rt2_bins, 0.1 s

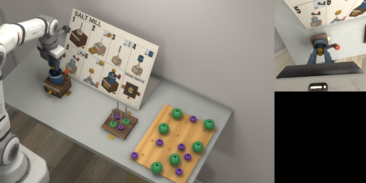R 461 92 153, 0 0 -100, -8 -100 0, 24. Base. Camera -368 -847 1563, 51 33 -79, 56 -83 2

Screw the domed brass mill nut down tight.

0 128 128 128 128 128 87 217 128 128 128
